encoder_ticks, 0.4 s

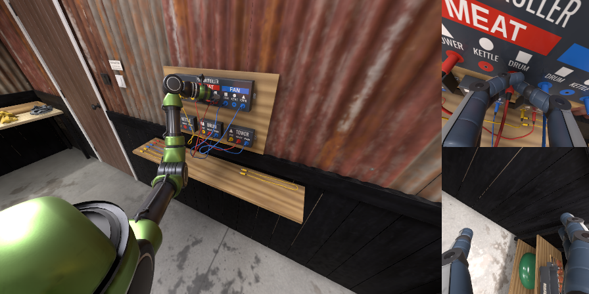R joints 6 -40 132 18 -63 27, 381 -244 739, 85 -24 -47, 23 -63 74, 126, tips 0 -75 146, 12 74 147, -12 74 147. L joints 29 64 88 66 -94 95, 757 416 1287, 86 -2 -52, 12 -97 22, 0, tips 0 4 140, 12 4 141, -12 -13 147. Torso joints 491. Base. Head 27 34. Camera 107 42 1515, 73 38 -56, 46 -89 0
2118,1589,3550,2250,1331,2359,126,0,-75,146,12,74,147,-12,74,147,2378,2775,3049,2795,979,3127,0,0,4,140,12,4,141,-12,-13,147,491,0,0,2048,2360,2439

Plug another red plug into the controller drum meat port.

2117,1591,3548,2249,1330,2360,126,0,-75,146,12,74,147,-12,74,147,2373,2777,3033,2790,989,3113,0,0,-20,124,12,18,132,-12,18,130,491,0,0,2048,2360,2439
